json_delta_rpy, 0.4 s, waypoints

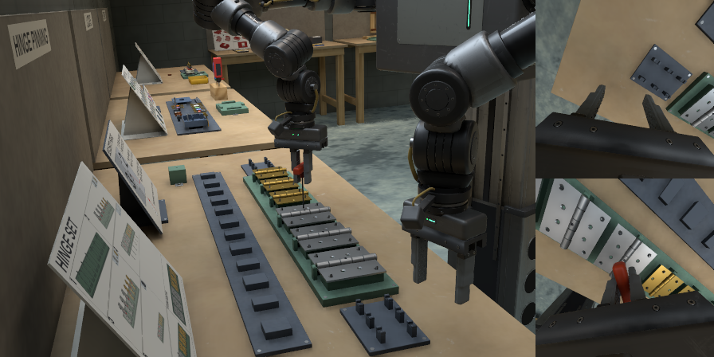R 345 -190 120, 0 0 -100, 49 -87 0, 15. L 466 306 104, 0 0 -100, -1 -100 0, 66. Base. Camera 1050 781 514, -51 -80 -31, -83 55 -6

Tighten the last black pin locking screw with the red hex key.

{"right": {"position": {"x": 0.0, "y": -0.2, "z": -0.2}, "rotation": {"roll": 0.0, "pitch": 0.2, "yaw": 50.4}, "grip": 0.00}, "left": {"position": {"x": -0.1, "y": 0.5, "z": -0.4}}}
